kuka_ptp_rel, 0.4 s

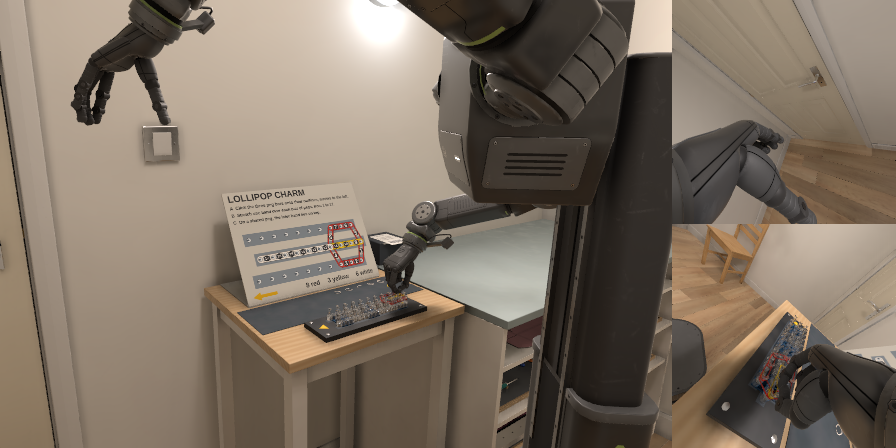R joints -54 21 35 109 81 -58 -79, 161 -397 41, 0 0 -100, 81 59 0, 0, tips 14 38 90, 18 45 94, 6 38 53, -8 36 48, -18 35 43. L joints 123 28 -112 98 83 -67 72, 568 71 461, 0 0 -100, -100 0 0, 81, tips 13 10 103, 18 -89 104, 3 -89 105, -11 -90 102, -24 -88 86. Torso joints 859. Base. Camera 238 682 466, 8 -97 -23, -100 -8 1

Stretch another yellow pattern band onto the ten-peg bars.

R: PTP_REL {A1 -0.34, A2 -4.70, A3 0.70, A4 2.78, A5 -5.20, A6 4.49, A7 9.69}
R: GRIP(0.3)
L: PTP_REL {A1 0.11, A2 0.11, A3 0.01, A4 0.27, A5 -0.04, A6 -0.05, A7 0.16}
SET_base({forward 0.1, left 0.1, turn_left 0.04})
